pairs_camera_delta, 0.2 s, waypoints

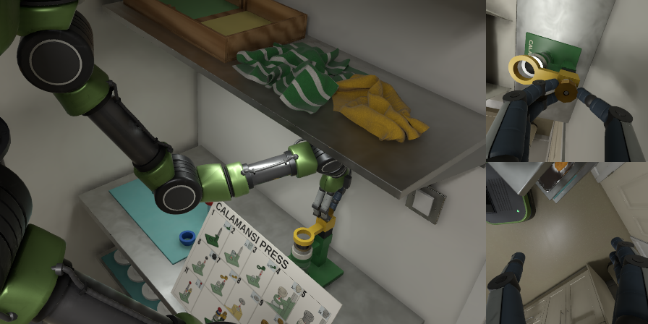R 206 557 901, -4 80 59, 100 -1 8, 126, tips 0 -75 146, 12 74 147, -12 74 147. L 223 128 1314, -5 80 59, 65 -43 63, 24, tips 0 22 145, 12 -21 146, -12 -19 146. Base. Camera 1088, 4 -80 -59

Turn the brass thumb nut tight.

R: position x=+0 y=+0 z=+0 rotation rx=-0.1 ry=+0.0 rz=+0.0 | L: position x=-1 y=-1 z=+0 rotation rx=-0.6 ry=+13.2 rz=+9.0 grip=-16 thumb thumb_x=+0 thumb_y=-11 thumb_z=-4 index index_x=+0 index_y=+11 index_z=-3 middle middle_x=+0 middle_y=+7 middle_z=-2 | base forward=+0 left=+0 turn_left=+0.0
